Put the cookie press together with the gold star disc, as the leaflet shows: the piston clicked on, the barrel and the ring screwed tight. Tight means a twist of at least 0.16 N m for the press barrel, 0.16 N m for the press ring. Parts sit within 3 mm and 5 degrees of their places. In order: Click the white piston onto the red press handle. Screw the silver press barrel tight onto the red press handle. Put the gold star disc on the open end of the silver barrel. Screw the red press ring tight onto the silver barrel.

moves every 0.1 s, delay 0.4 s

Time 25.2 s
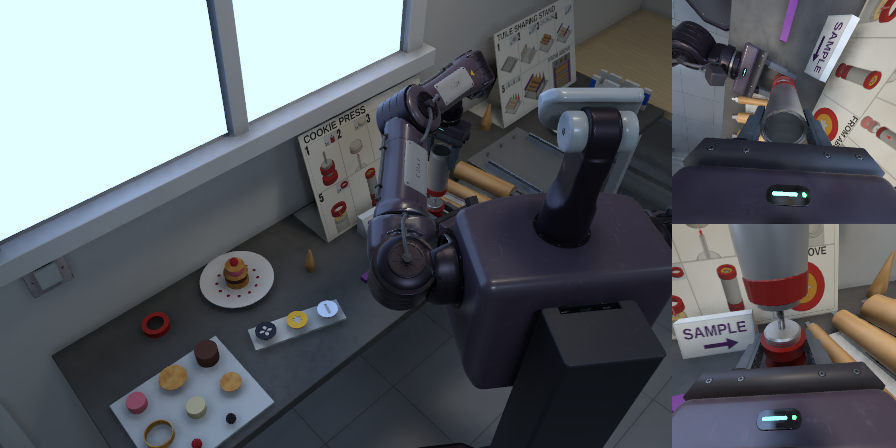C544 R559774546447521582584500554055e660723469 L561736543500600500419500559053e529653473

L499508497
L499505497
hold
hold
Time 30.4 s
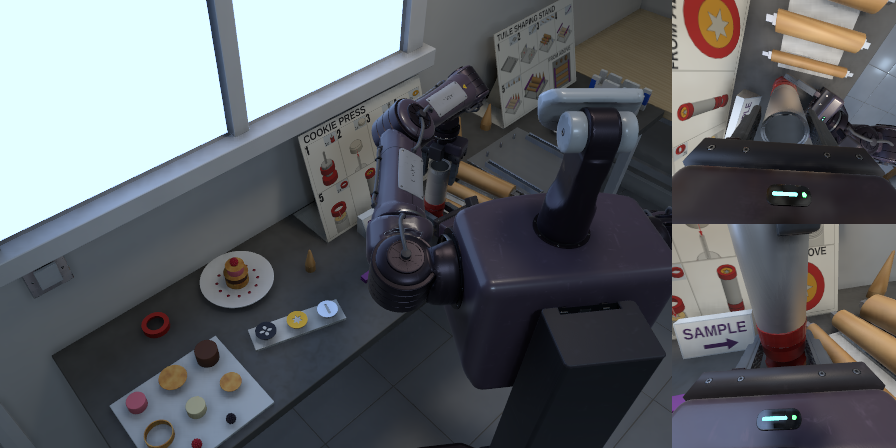C544 R559774546447521582584500554055e660723469 L561747543500600500594500465064e528663476

L499498498501449500500e503502500
L499500497500449500500e504503500
L499499498500449500500e505503500
L499500497500449500500e505502500
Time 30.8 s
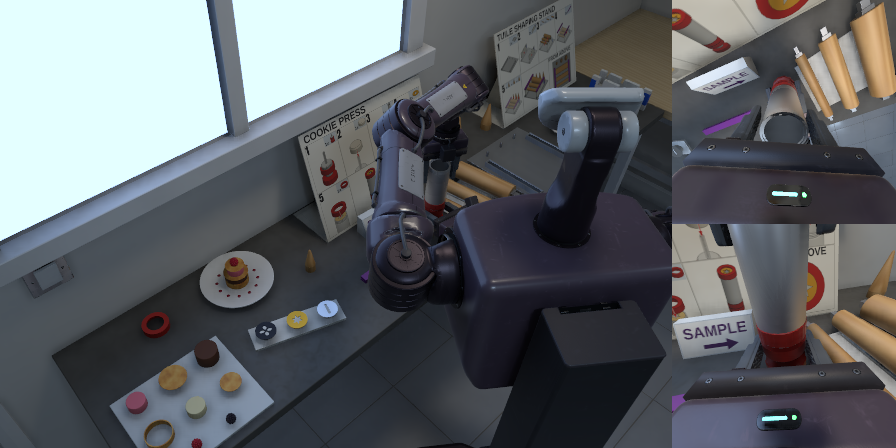C544 R559774546447521582584500554055e660723469 L561747542500600500595500533064e528662476

L499499497500449500500e504503500
L499499498500449500500e504504500
L498500498500449500500e504503500
L499500498500449500500e504503500
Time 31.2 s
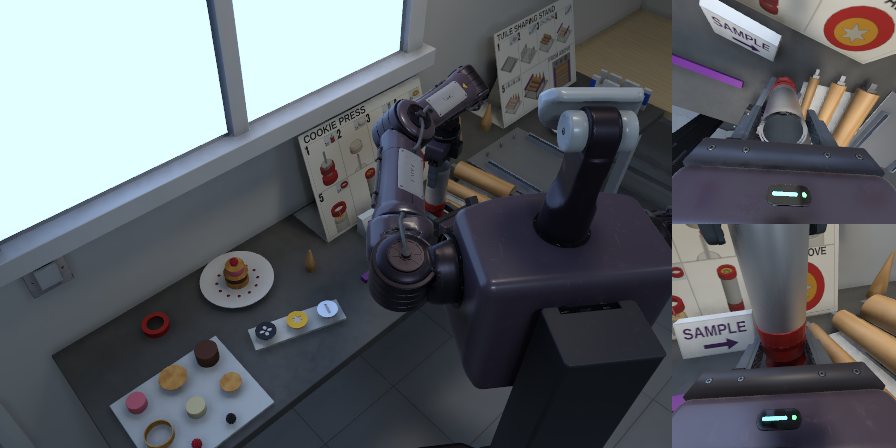C544 R559774546447521582584500554055e660723469 L561747542500600500543500590064e528663476

L499499497500449500500e504503500
L499499497500449500500e504503500
L499499497500449500500e503503500
L499499498500449499500e503502500
